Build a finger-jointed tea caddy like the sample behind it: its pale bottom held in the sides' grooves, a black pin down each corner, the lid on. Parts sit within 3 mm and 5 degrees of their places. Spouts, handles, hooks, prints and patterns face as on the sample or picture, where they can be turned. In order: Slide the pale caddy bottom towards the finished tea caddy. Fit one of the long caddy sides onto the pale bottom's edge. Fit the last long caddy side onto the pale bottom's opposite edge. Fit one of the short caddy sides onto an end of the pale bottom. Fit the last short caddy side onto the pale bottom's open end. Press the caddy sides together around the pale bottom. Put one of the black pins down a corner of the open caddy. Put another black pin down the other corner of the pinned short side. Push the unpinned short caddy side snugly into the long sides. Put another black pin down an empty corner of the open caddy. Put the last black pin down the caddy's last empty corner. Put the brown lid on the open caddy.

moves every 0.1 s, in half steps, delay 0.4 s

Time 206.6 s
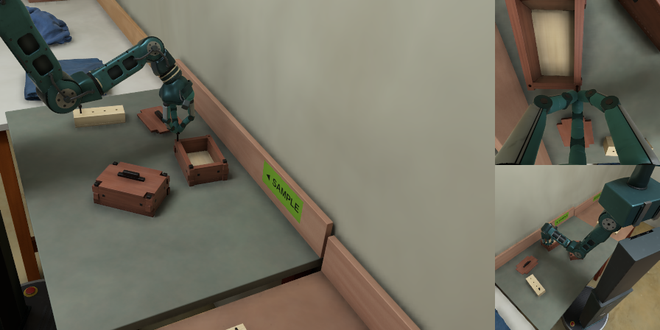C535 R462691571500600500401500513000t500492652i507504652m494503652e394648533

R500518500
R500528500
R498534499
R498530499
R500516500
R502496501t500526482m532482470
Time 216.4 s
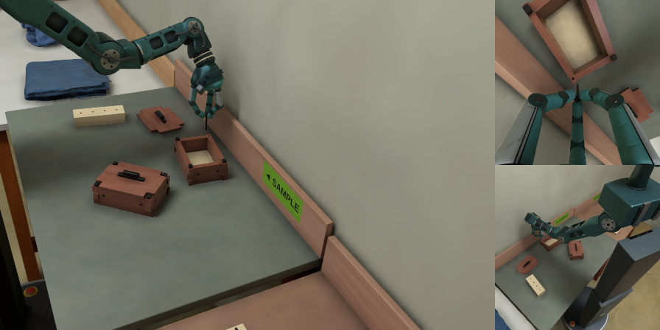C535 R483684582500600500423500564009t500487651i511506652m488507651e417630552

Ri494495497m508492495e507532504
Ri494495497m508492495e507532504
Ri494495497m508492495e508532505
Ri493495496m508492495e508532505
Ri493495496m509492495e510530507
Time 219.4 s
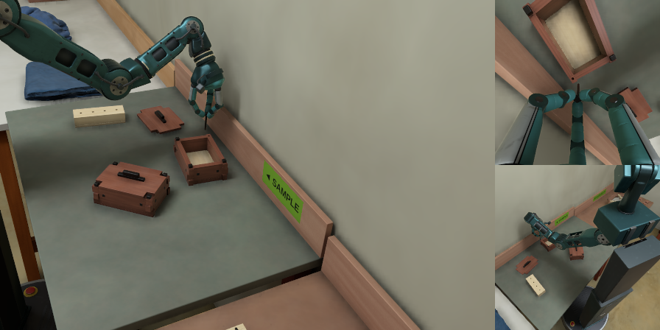C535 R482683582499600500423500564009t500487652i511506652m489507652e421648555

R509508494i492494495m510490493
R504508498t500510495i492493495m511489492
R500508500i491493495m511489492
R500512500i492493495m511489492
R500512500i492493495m511489492
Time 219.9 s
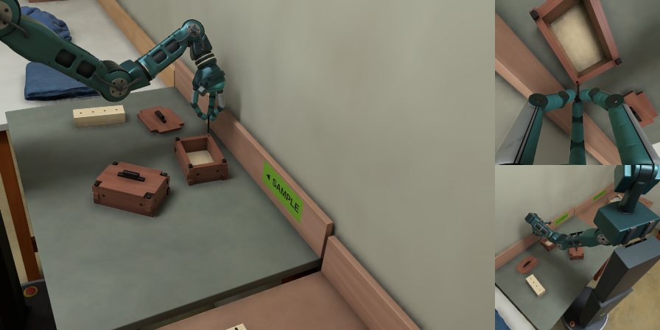C535 R485685580502600499423502564009t500487651i511506651m489507651e421649554

R500512500i492493495m511489492
R500510500i492493495m511489492
R500508500i492493495m511489492
Ri492493495m511489492
Ri492493495m511489492
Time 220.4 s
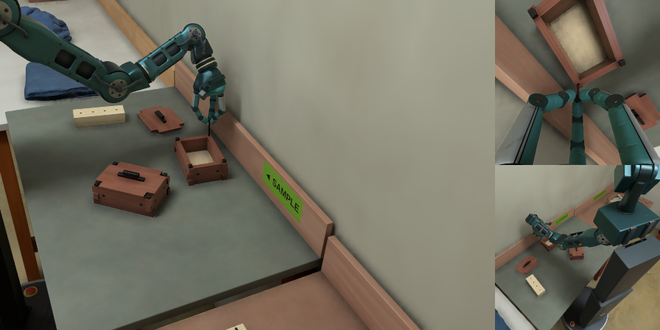C535 R485687580502600499423502564009t500487651i511506651m489507651e420649553

Ri492493495m511489492
Ri492493495m510489492
Rt500507497i494495497m508492495
R500502500t500502499i498498499m503497499
R500500500t500499500i501500500m499500500
Rt500499500i501501500
Rt500498500i502501500m499501500
Rt500498500i502501500m498501500
hold
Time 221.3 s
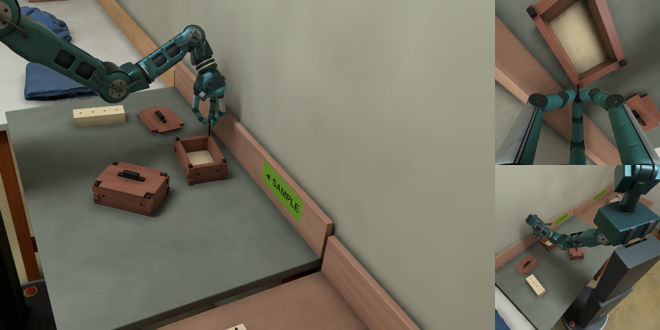C535 R485688580502600499423502564010t500487652i511506652m488507652e420649553

hold
Rt500499500i502501500
Rt500498500m499501500
R500498500i502501501m499501501
R500492500
R500484500
R498480499
R497480501
R499488502
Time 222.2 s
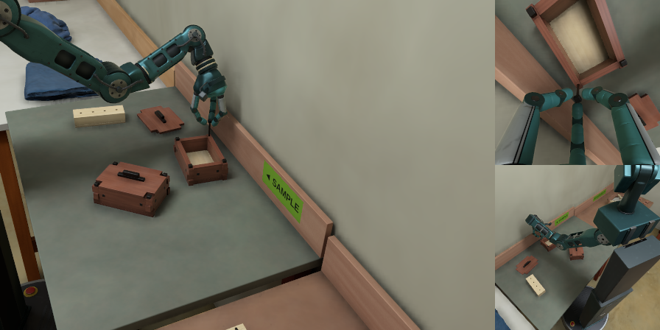C535 R485688580502600499423502564019t500482652i515509652m485509652e420649553

hold
R500500500
hold
hold
R502504501502498501500
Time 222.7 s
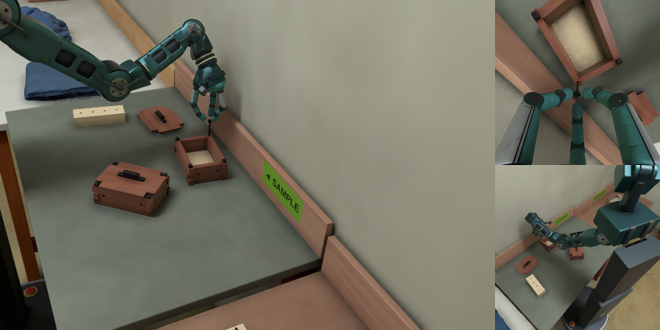C535 R485684580502600499423502564020t500482652i516509653m484509653e421648554

R504510505503498502500t500502501i497498500m503498500
Rt500504501i495497500m505497500
hold
Rt500506500i495497500m505497500
Rt500506500i495497500m505497500
Rt500506500i495497500m505497500
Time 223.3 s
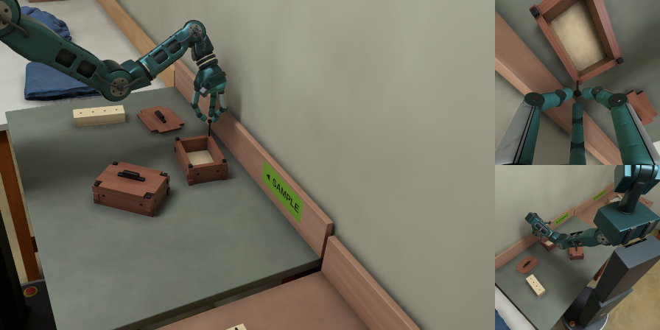C535 R485685581501600500422500563015t500484653i514508653m486508653e421648554

Rt500506499i499499499m505497499
Rt500502499i497498499m502499499
Rt500512493i484491490m515491490
Rt500520488i474485481m525486481
R500504500t500518489i477487483m523487483
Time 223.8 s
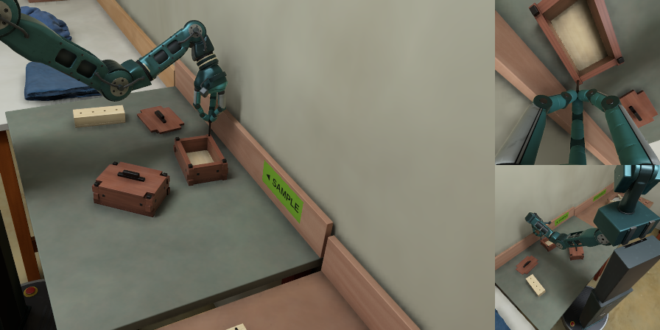C535 R485685581501600500422501563001t500491653i508505653m493504653e421648554

R500508500t500520488i475485481m526485480
R501514498t500521486i473485478m527484478
R499524497t500524484i470483475m530483474
R497532493t500526482i468481471m532481471
R497534493t500528481i467481469m534481469
R497530493
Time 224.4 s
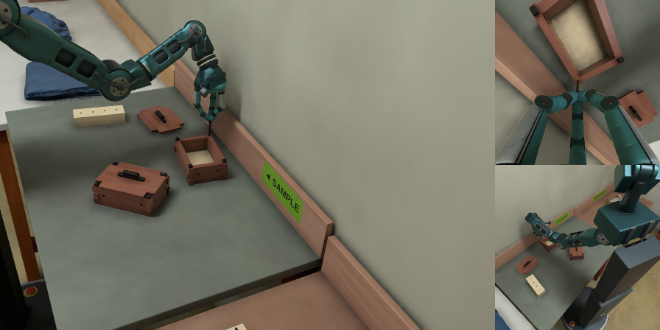C535 R485685581501600500422501563000t500492652i506504652m493504653e421648554

hold
hold
R499508497
hold
R499508497
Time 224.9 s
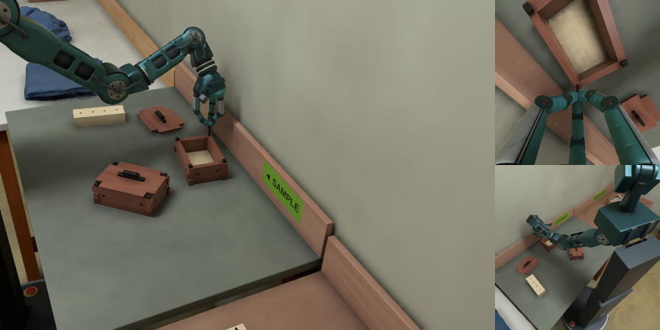C535 R485690580501600500422501563000t500492652i506504652m493504653e420650552

R501516498
R501522498
R498520499
R498516499
hold
R501510498
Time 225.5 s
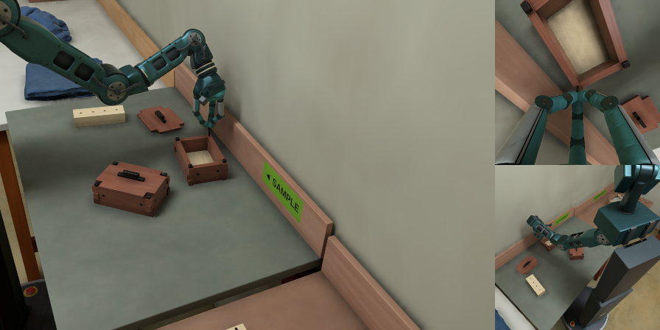C535 R485691580501600501422501563000t500492652i506504652m493504653e420650552

hold
R501512498
R501518498
R498524499
R498530499
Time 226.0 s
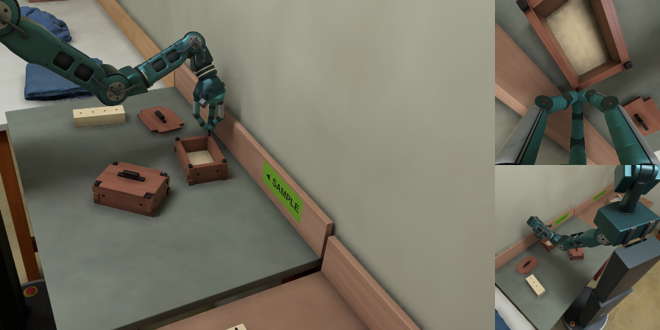C535 R485693580501600500422501563000t500492652i506504652m493504653e420651552

R499530497
R501524498
R501510498
R500496500t500527481i467481470m533481469
R500486500t500519487i476486480m525486479
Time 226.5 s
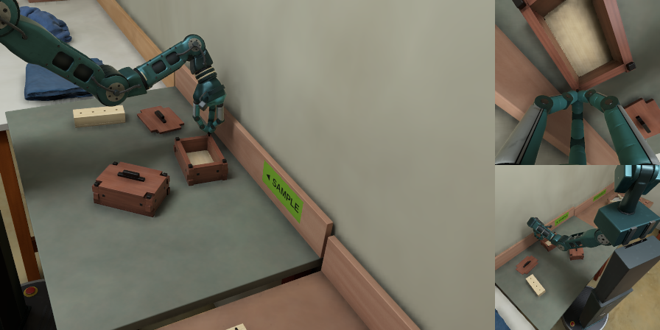C535 R485696580501600500422501563000t500492652i506504652m493504653e419651552

R502478501t500502496i495497494m506497493
R500482500t500489500i509505500m491505500
R498490499t500487501i512507501m489506501
Ri511506502m489506502
Rt500496501m495503501
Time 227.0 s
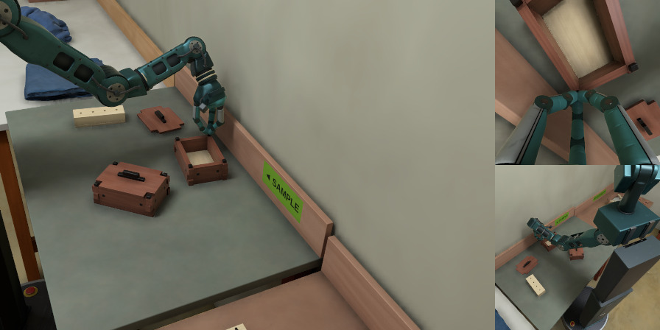C535 R485695580500600500422500563000t500492652i506504652m493504653e419651552

Ri501501500
hold
R499500502t500498500i502501500m498501500
R487498513t500496500i504502500m496502500
R473496528500498500500
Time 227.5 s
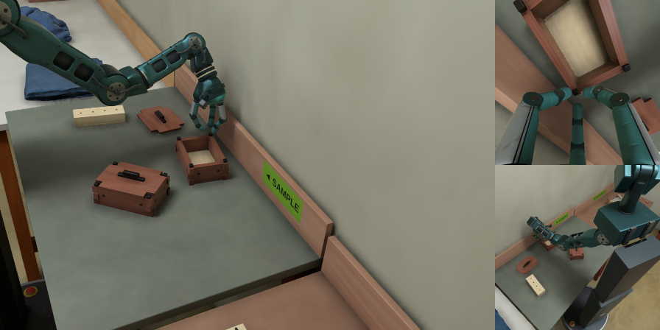C535 R485694580501600500422500563024t500480653i518510653m483510653e420651552

R450498551498494499500
R430502571498490499500
R415510583500488500500
R411518585499490502500
R413522586501490503500
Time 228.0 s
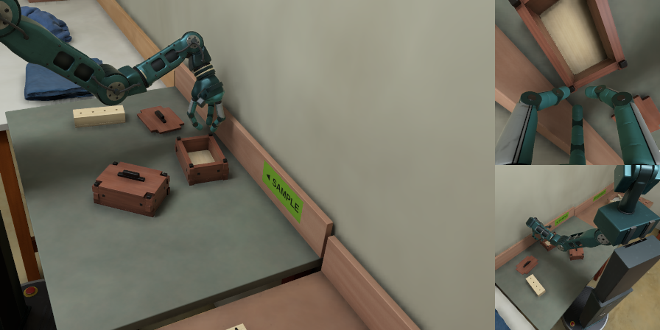C535 R481693584501600500422501562031t500476653i521512653m480512653e417651555

R413522589501488503500
R417522584502488501500
R421520578502490501500
R440516559502494501500
R461508539500496500500
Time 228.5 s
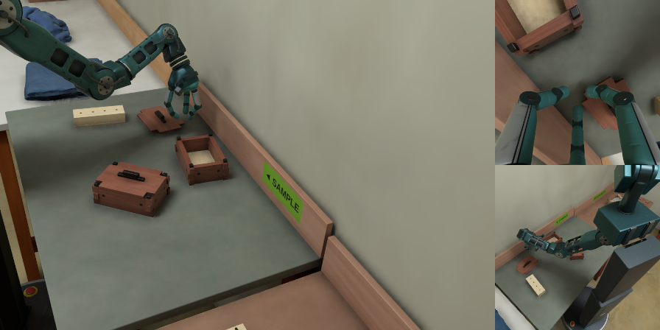C535 R459697606501600499416501554032t500476653i521512653m479512653e405652565

R481504519
hold
hold
hold
hold
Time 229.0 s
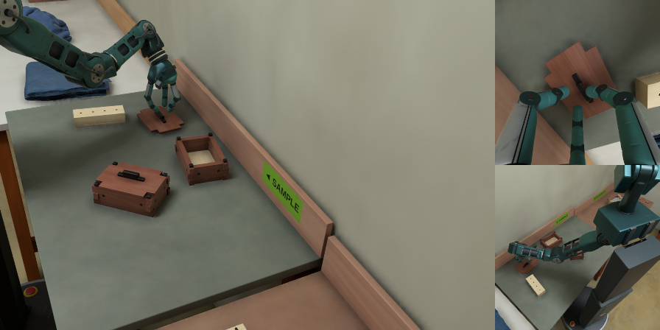C535 R443701622501600499412501548032t500476653i521512653m479512653e398649572

R500510500502498501500
R499518502
R498524499499498502500
R498524499
R500522500
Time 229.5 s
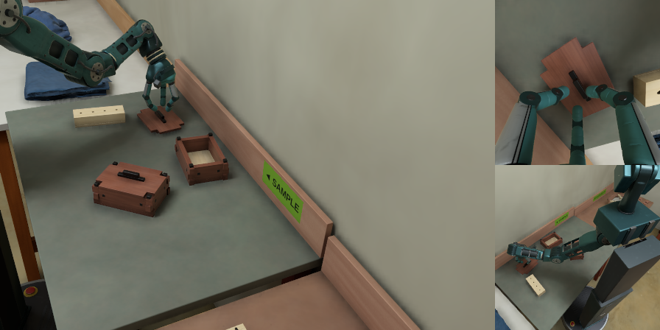C535 R443701622500600500412501548032t500476653i521512653m479512653e398649571

R500516500
hold
hold
Rt500504500i497498500m503498500
Rt500506500i492496500m505497500
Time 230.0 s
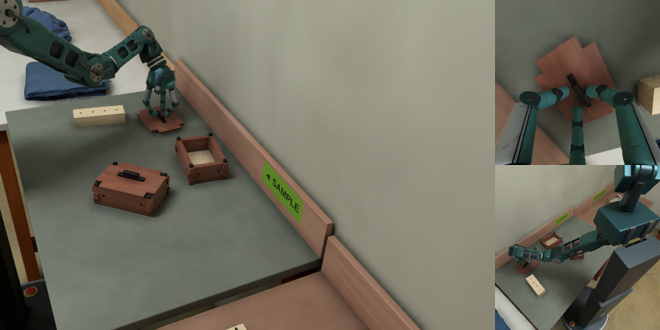C535 R443707622499600499412500547032t500476653i521512653m479512653e398649571

Rt500506500i495497500
Rt500506500i495497500m505497500
Rt500505500i496498500m505497500
Rt500503498i495497498m504498498
Rt500506497i491495495m508496496
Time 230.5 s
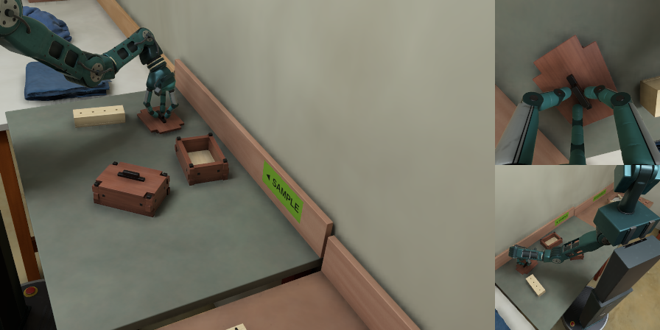C535 R443707622499600500412500547022t500481653i516509653m483510653e398649571

Rt500508496i488493493m510494494
Rt500508496i487493493
Ri487492492m509495495
Ri486492492
hold
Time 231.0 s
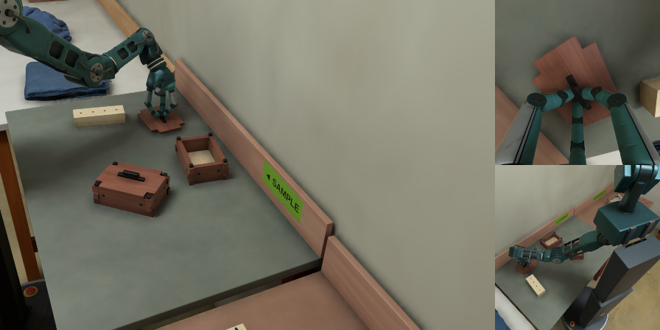C535 R443707622499600500412500547013t500486652i514508652m488507651e398649571

hold
R500494500m509496495
R501486498
R504474493503500499500
R510462480505502496500
R523448458507504493500i486491492m508497496
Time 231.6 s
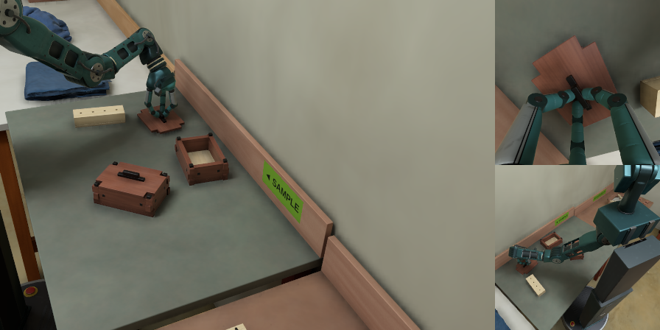C535 R443707622499600499412500547012t500487651i514508652m489507651e398649571

R535440439509506489500t500507496i486492492m509495494
R546438422510508488500
R554438413510508488500
R557444408509508489500
R559454405505510492500
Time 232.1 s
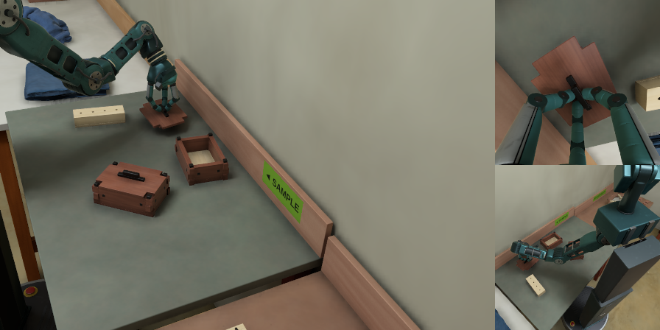C535 R448696615504600505413502549011t500487651i514508652m489506650e398655565

R560470403502510497500
R561486402499510502500
R564502401496510507500
R564516401492510512500
R562526404490508515500
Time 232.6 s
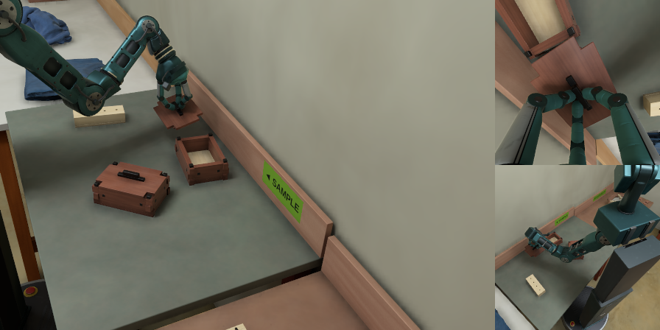C535 R463684591513599511418505556010t500488650i515509652m490506650e403661552

R556530414489508514500
R541524436488506511500
R527516458492504509500
R513506480
R504502493498502499500
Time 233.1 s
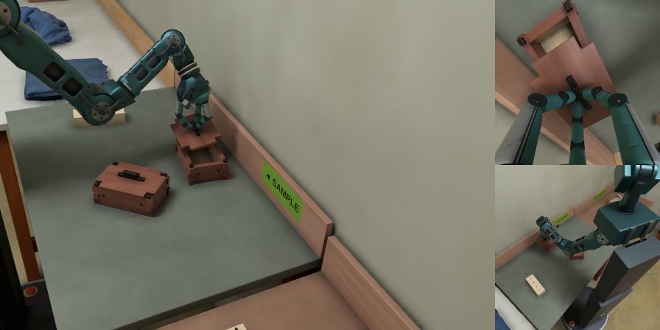C535 R478688565503600504422500563010t500488650i515509652m490506650e413660542

hold
hold
hold
R500506500498502506500
R498514499495502511500
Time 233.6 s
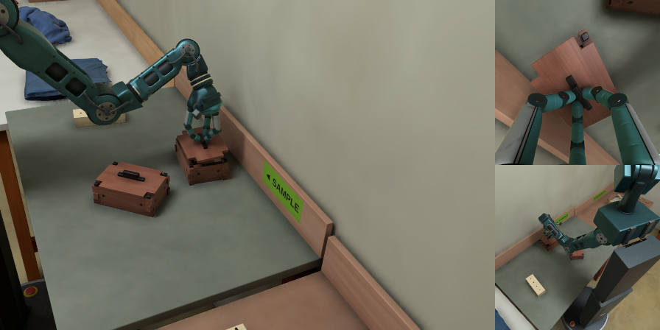C535 R482690559500600500424500565010t500488650i515509652m490506650e416659541

R500520500496502509500
R500520500498500506500
R500516500
R498512499t500506497m508496496
R498504499t500502499i491495495m503498498
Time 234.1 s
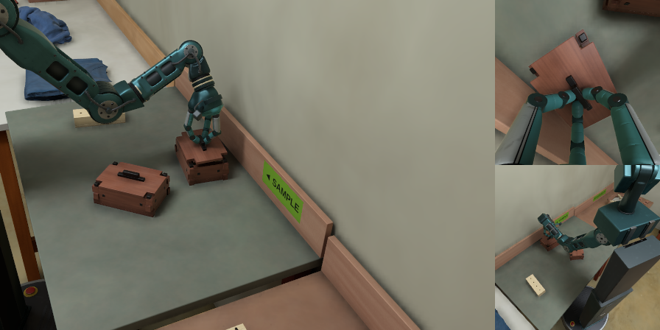C535 R482693559494600498425497566010t500488650i515509652m490506650e418658541

Rt500494501i500500498m495503501
Rt500488502i506503500m490506503
R500500500t500488502i506504500m489506503
Ri506503501m491505502
Ri503501501m496502501
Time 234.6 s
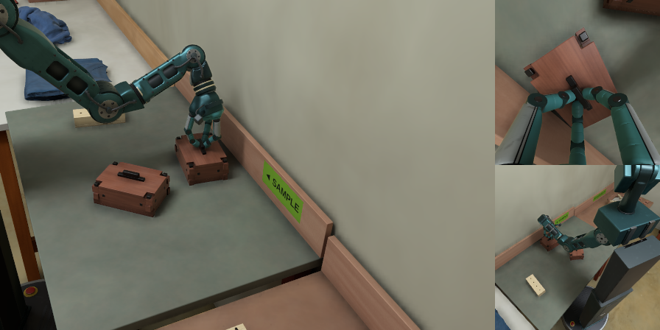C535 R482695559493600498424496565012t500487650i515509652m489506649e418658541

hold
Rt500501500
R500494500m501500500
R500484500
R500468500
R500452500
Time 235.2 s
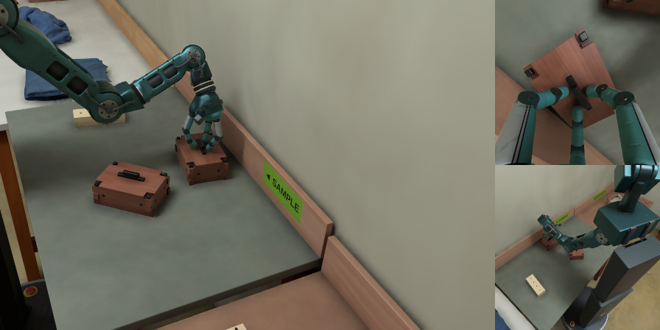C535 R482695559493600498424496565034t500475652i522513653m478513653e418658541

R500440500
R500436500
R500444500
R500460500
R500476500
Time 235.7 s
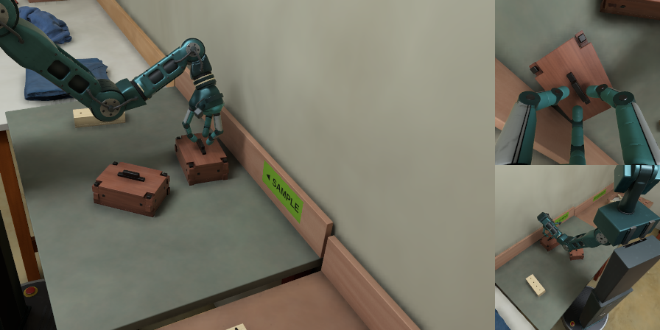C535 R482688559493600498424496565032t500476652i522513653m479512652e420655543

hold
hold
hold
hold
hold
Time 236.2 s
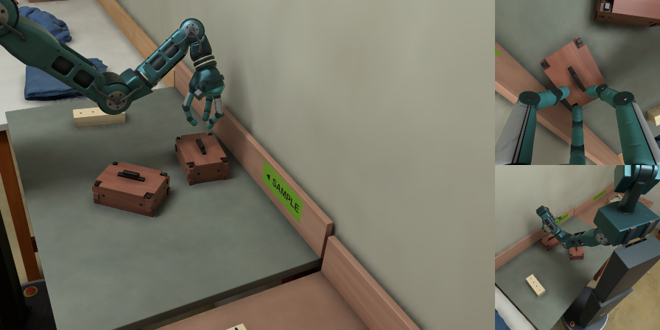C535 R481676559493600498424496565032t500476652i522513653m479512652e423652544

hold
hold
hold
hold
hold
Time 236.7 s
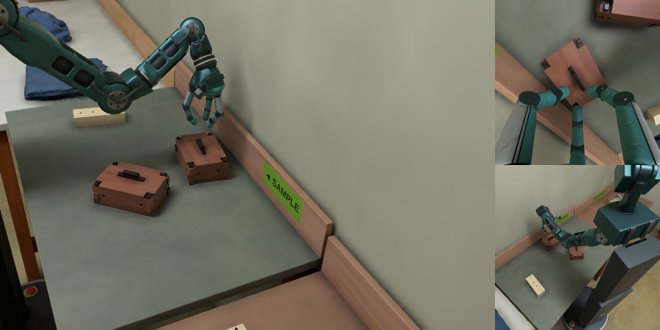C535 R482677559493600498424496565032t500476652i522513653m479512652e423652544

hold
hold
hold
hold
hold
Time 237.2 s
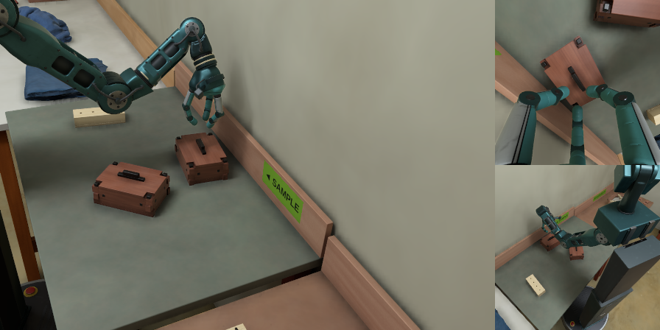C535 R482677559493600498424496565032t500476652i522513653m479512652e423652544

done
